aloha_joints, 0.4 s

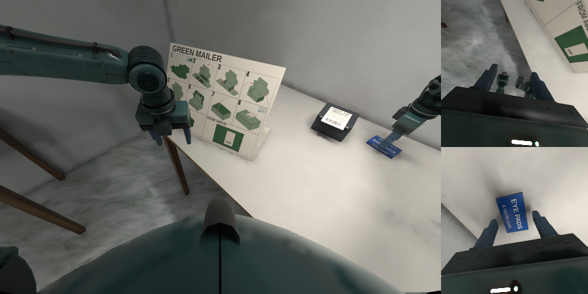R joints 73 54 -67 33 -103 87 -53, 513 -601 42, 1 0 -100, -51 86 0, 73. L joints 114 36 -115 114 96 -71 79, 430 129 132, 14 1 -99, 7 -100 0, 70. Torso joints 325. Base. Head 0 49. Camera 107 0 470, 66 0 -75, 0 -100 0
[1.992, 0.625, -2.005, 1.990, 1.673, -1.247, 1.371, 0.63, 1.280, 0.938, -1.167, 0.575, -1.803, 1.511, -0.923, 0.66, 0.325, 0.000, 0.000, 0.000, -0.002, 0.851]

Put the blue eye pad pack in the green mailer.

[1.992, 0.626, -2.005, 1.991, 1.673, -1.247, 1.371, 0.63, 1.241, 0.906, -1.167, 0.517, -1.793, 1.459, -0.947, 0.65, 0.325, 0.000, 0.000, 0.000, -0.002, 0.850]
